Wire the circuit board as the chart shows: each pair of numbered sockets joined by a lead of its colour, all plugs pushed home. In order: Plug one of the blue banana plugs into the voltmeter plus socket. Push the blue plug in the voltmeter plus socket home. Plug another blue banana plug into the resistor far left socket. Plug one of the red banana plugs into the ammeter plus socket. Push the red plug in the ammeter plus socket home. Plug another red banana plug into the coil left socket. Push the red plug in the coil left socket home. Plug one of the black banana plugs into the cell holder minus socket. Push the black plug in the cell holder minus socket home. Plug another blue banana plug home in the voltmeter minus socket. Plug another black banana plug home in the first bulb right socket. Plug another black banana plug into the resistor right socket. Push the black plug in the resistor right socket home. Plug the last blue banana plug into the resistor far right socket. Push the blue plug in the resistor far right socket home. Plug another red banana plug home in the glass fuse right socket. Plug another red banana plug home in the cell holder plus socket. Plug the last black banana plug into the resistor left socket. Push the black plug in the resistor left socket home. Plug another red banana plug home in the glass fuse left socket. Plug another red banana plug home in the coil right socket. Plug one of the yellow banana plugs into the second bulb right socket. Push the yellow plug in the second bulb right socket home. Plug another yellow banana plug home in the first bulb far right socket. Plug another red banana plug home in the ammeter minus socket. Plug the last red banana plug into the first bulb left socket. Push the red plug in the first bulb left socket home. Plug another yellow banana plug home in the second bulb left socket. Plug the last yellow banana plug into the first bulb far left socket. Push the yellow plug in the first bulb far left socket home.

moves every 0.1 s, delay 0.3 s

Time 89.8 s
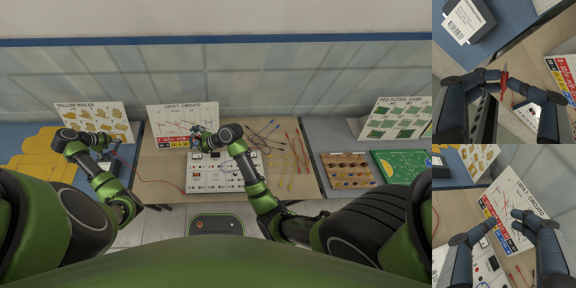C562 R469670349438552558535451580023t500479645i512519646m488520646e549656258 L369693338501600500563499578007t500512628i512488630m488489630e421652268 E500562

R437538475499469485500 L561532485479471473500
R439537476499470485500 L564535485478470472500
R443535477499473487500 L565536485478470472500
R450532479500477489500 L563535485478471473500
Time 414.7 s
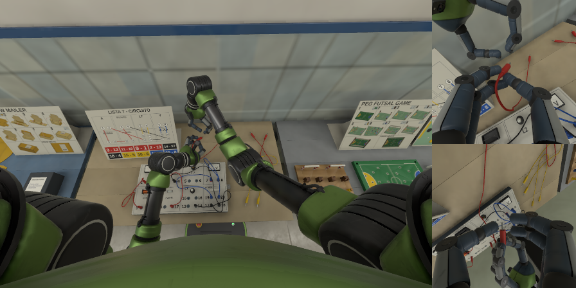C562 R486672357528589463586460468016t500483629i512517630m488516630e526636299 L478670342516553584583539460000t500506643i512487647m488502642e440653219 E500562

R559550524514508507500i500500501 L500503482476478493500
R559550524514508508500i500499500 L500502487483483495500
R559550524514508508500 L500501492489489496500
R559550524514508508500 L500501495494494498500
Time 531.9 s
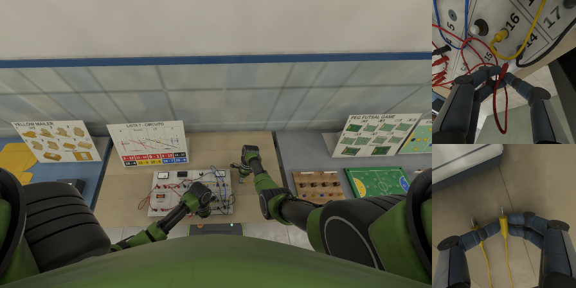C562 R540758332499600509522492597009t500487627i512513631m488513631e552654273 L474738277467594508554526420000t500507644i512487646m488498643e427654228 E500562

R501495500t500504499i500496497m500496498 L500510498t500484492i500523489m500508496
R501484500i500496498 Lt500483490i500525487m500510494
R500473500 Lt500478485i500524489m500512493
R500468499m500496498 Li500524490
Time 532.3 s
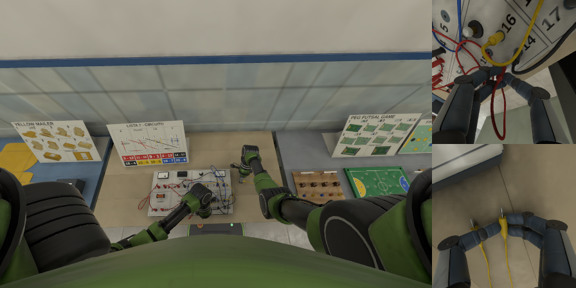C562 R540758332499600509522491597007t500487626i512512630m488512630e552653273 L475741277467594508554526420000t500505643i512488645m488499643e427654229 E500562

R499470499 Lm500511494
R500478499 Lt500480487
R500487500
hold
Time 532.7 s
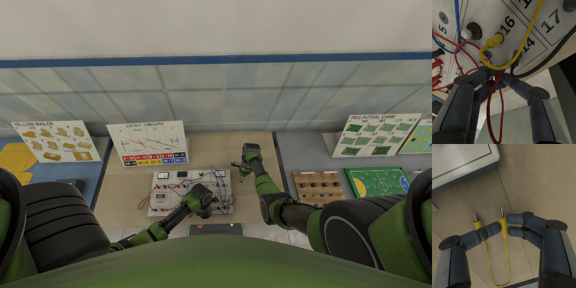C562 R540751332499600509522491597007t500488627i512511630m488512630e553655268 L475741277467594509554526420000t500503642i512487646m488499642e427654229 E500562

hold
hold
hold
R499495500502504498500 L498505498
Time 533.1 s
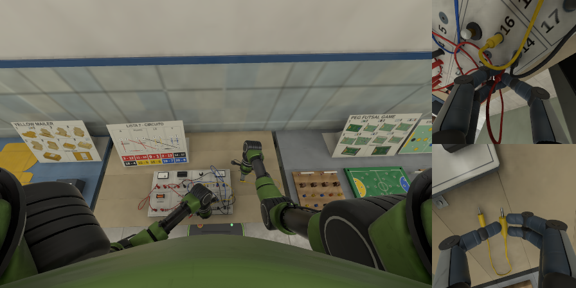C562 R540745332499600509522491597007t500488627i512511630m488512630e553655265 L475741277467594509554526420000t500503641i512487646m488499642e427654229 E500562

R499489502504508496500
R499479504507515492500 L499505499
R499469507510522488500 L500505499
R499461509512529486500 L500506499
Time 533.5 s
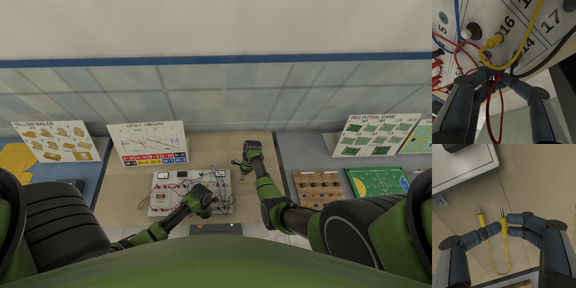C562 R540745332499600510523491597007t500488627i512511630m488512630e553656265 L475741277467594509554526420000t500503641i512487646m488499642e427654229 E500562

R498457511512535485500
R497457511510539486500 L499507499
R495460512508541488500 L498508499
R492463511505543490500t500505498i500497499 L498508499
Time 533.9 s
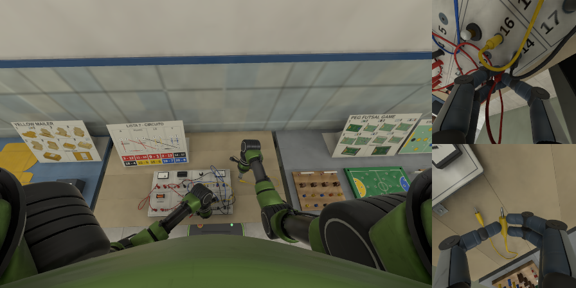C562 R540738334511598517538481591007t500488627i512511630m488512630e553657258 L475742277467594509554526420000t500503641i512487646m488499642e428654229 E500562

R489466510504544492500 L498508499
R483468509502544493500 L498508499
R477470509501544494500 L498508499
R471472508499544495500 L498508499
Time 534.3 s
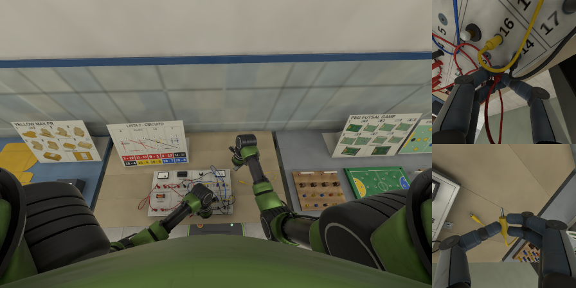C562 R539722339536592516570462560006t500488627i512511630m488512630e552657257 L476742277467594509554526420000t500502641i512488646m488499641e428654229 E500562

R465475507497544496500
R461478505495544497500
R458482504493542498500
R461486502493536498500
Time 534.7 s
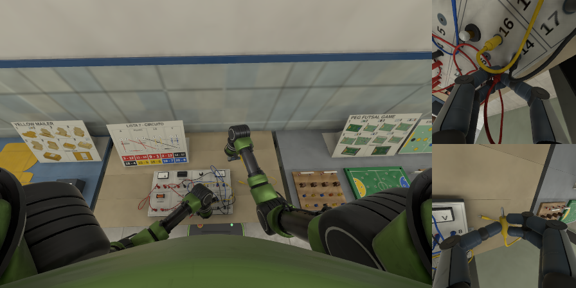C562 R533712341546589497587455519006t500489627i512512631m488512630e549656264 L476742277467594509554526420000t500502640i512488646m488499641e428654230 E500562

R467490502494529498500
R478494500495519498500
R488497500497511499500
hold
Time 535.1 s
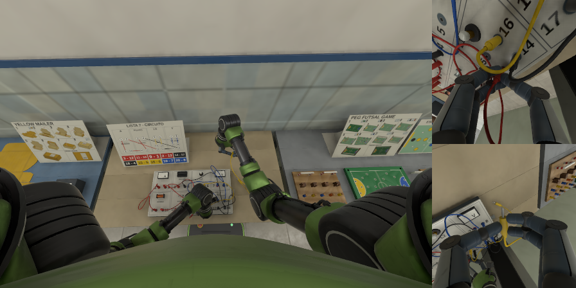C562 R520705342541586471586452481006t500489627i512512631m488512630e544652275 L476742277467594509554526420000t500502640i512488646m488499641e428654229 E500562

hold
hold
hold
hold
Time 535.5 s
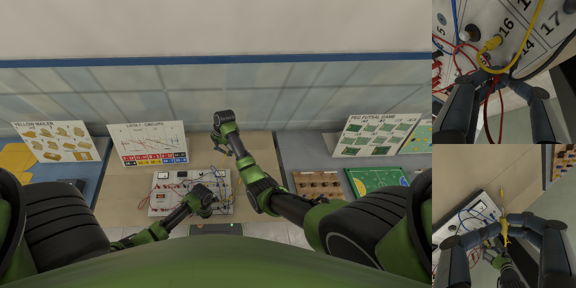C562 R515703342537584460580450469006t500489627i512512631m488512630e542650279 L476742277467594509554526420000t500502640i512488646m488499641e428654229 E500562

hold
hold
L499507499
Rt500505497i500496499
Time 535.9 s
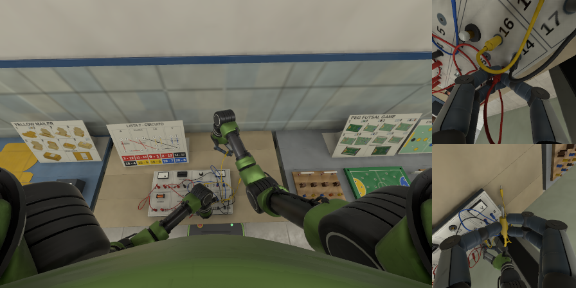C562 R515703342537584460580450468006t500489627i512512631m488512630e542650279 L476742277467594509554526420000t500502640i512488646m488499641e428654229 E500562

hold
L499508500
L499509500
hold
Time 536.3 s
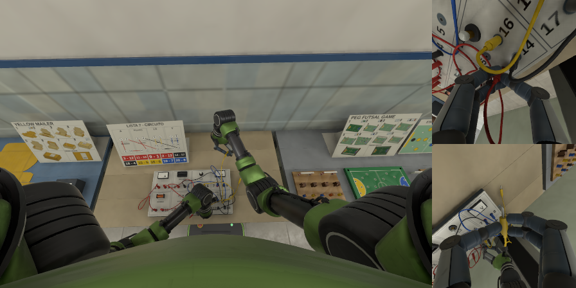C562 R515703342537584460580450468006t500489627i512512631m488512630e542650279 L476742277467594509554526420000t500502640i512488646m488499641e428654229 E500562

L499510500
L499510500
L499511499
hold
hold
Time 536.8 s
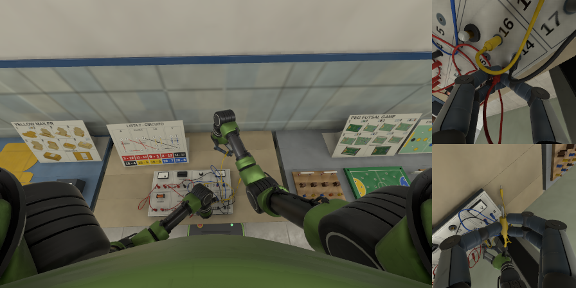C562 R515703342537584460580450468006t500489627i512512631m488512630e542651279 L476743277467594509554527420000t500502640i512488646m488499641e428654230 E500562

hold
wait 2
L499509500t500485492i500522490m500510496
L499507500t500497499i500512495m500501500
L499506500t500510504i500501499m500491504
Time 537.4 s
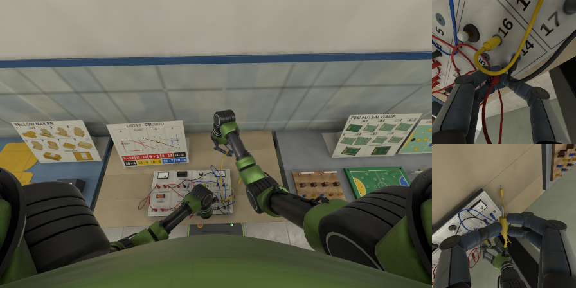C562 R515703342537584460580450468006t500489627i512512631m488512630e542650279 L476743277467594510554527421000t500501640i512488646m488498642e428654230 E500562

L499504500t500515505i500497500m500487505
R500501500 L499503500i500497501m500485505
L499502500m500484505
L498499501i500498502m500484505
L497495501498500500500m500485504
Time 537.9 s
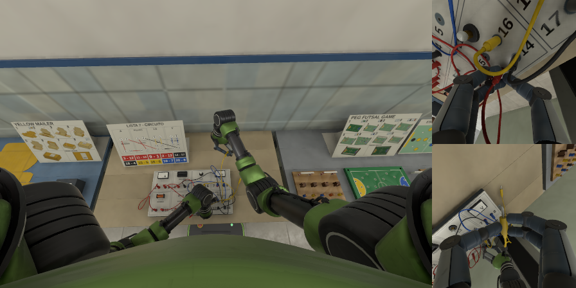C562 R515703342537584460580450468006t500489627i512512631m488512630e542650279 L476743277467594509554526420001t500509643i512487645m488496643e428654229 E500562

L496489501498500499500m500493502
L496485500498500499500t500497500i500503499m500505499
L497485501498500498500t500494498i500507498m500510497
L497488500t500498500i500505499m500507498
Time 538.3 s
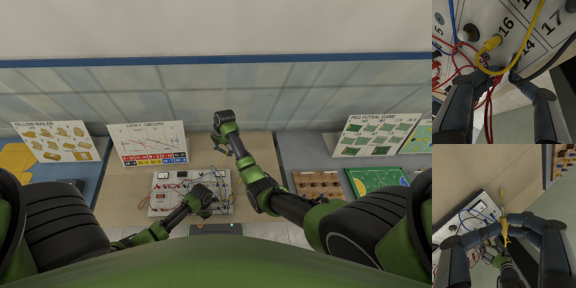C562 R515703342537584460580450468006t500489627i512512631m488512630e542650279 L475743277467594508554526420017t500516645i512484647m488480648e428654229 E500562

Rt500505497i500495497m500496499 L498492500t500497501i500501500m500506500
Li500498500m500504500
L499499500t500496500m500505500
Lt500495500m500506500
